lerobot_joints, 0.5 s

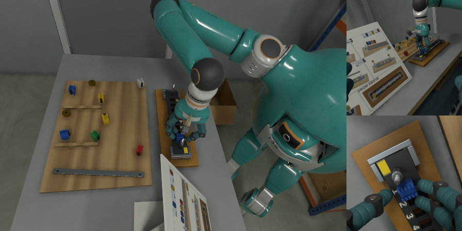R joints 97 92 -56 135 -80 90 -50, 386 -259 907, 6 -2 -100, 47 -88 5, 30, tips 0 -24 145, 12 25 147, -12 21 146. L joints 47 50 23 124 -63 77 -132, 419 159 1069, 15 -97 -20, -96 -9 -28, 126, tips 0 75 145, 12 -74 147, -12 -74 147. Torso joints 379. Base. Camera 716 -93 1439, -53 -34 -78, -68 72 15
{"right_j1.pos": 97.2, "right_j2.pos": 92.4, "right_j3.pos": -56.1, "right_j4.pos": 135.1, "right_j5.pos": -80.0, "right_j6.pos": 90.1, "right_j7.pos": -50.2, "right_grip.pos": 23, "right_thumb_x.pos": 0.0, "right_thumb_y.pos": -23.6, "right_thumb_z.pos": 145.2, "right_index_x.pos": 11.5, "right_index_y.pos": 24.7, "right_index_z.pos": 147.1, "right_middle_x.pos": -11.5, "right_middle_y.pos": 21.2, "right_middle_z.pos": 146.2, "left_j1.pos": 47.2, "left_j2.pos": 50.1, "left_j3.pos": 22.5, "left_j4.pos": 123.5, "left_j5.pos": -63.3, "left_j6.pos": 77.2, "left_j7.pos": -132.1, "left_grip.pos": 100, "left_thumb_x.pos": 0.0, "left_thumb_y.pos": 75.1, "left_thumb_z.pos": 145.4, "left_index_x.pos": 11.5, "left_index_y.pos": -74.1, "left_index_z.pos": 146.5, "left_middle_x.pos": -11.5, "left_middle_y.pos": -74.1, "left_middle_z.pos": 146.5, "t1.pos": 378.6, "forward.pos": 0.0, "left.pos": 0.0, "turn_left.pos": 0.0}

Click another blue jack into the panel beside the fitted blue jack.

{"right_j1.pos": 99.9, "right_j2.pos": 94.4, "right_j3.pos": -53.1, "right_j4.pos": 132.2, "right_j5.pos": -75.1, "right_j6.pos": 93.8, "right_j7.pos": -52.3, "right_grip.pos": 28, "right_thumb_x.pos": 0.0, "right_thumb_y.pos": -26.7, "right_thumb_z.pos": 145.0, "right_index_x.pos": 11.5, "right_index_y.pos": 26.2, "right_index_z.pos": 146.1, "right_middle_x.pos": -11.5, "right_middle_y.pos": 25.7, "right_middle_z.pos": 146.4, "left_j1.pos": 47.2, "left_j2.pos": 50.1, "left_j3.pos": 22.5, "left_j4.pos": 123.6, "left_j5.pos": -63.3, "left_j6.pos": 77.2, "left_j7.pos": -132.0, "left_grip.pos": 100, "left_thumb_x.pos": 0.0, "left_thumb_y.pos": 75.2, "left_thumb_z.pos": 145.4, "left_index_x.pos": 11.5, "left_index_y.pos": -74.1, "left_index_z.pos": 146.5, "left_middle_x.pos": -11.5, "left_middle_y.pos": -74.1, "left_middle_z.pos": 146.5, "t1.pos": 378.6, "forward.pos": 0.0, "left.pos": 0.1, "turn_left.pos": 0.0}
